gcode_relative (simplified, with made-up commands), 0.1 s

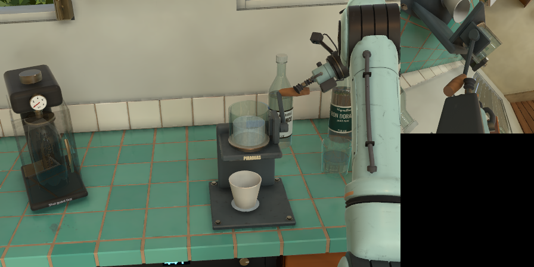R 296 -697 284, 88 10 -46, 16 86 48, 40. Camera 456 412 738, 6 -89 -46, -100 -4 -5

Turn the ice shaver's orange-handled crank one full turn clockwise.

G91 G1 X1.0 Y-7.4 Z-10.8 A6.7 B0.3 C-4.8 S40.0
